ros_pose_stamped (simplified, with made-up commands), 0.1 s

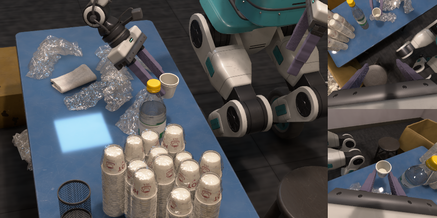R 212 -454 571, 42 56 -71, 79 -62 -3, 44. L 372 -180 711, -13 -23 -97, -87 49 0, 104. Camera 1278 -889 1387, -73 30 -61, 35 94 4
right_pose: {position: {x: 0.2121, y: -0.4537, z: 0.5713}, orientation: {x: -0.834, y: -0.401, z: -0.336, w: 0.177}}
right_gripper: {position: 0.0435}
left_pose: {position: {x: 0.3722, y: -0.1804, z: 0.7108}, orientation: {x: 0.501, y: -0.855, z: 0.067, w: 0.113}}
left_gripper: {position: 0.1036}

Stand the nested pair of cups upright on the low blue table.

right_pose: {position: {x: 0.1969, y: -0.5027, z: 0.5673}, orientation: {x: -0.850, y: -0.373, z: -0.334, w: 0.166}}
right_gripper: {position: 0.0433}
left_pose: {position: {x: 0.3722, y: -0.1805, z: 0.7108}, orientation: {x: 0.501, y: -0.856, z: 0.067, w: 0.112}}
left_gripper: {position: 0.1280}
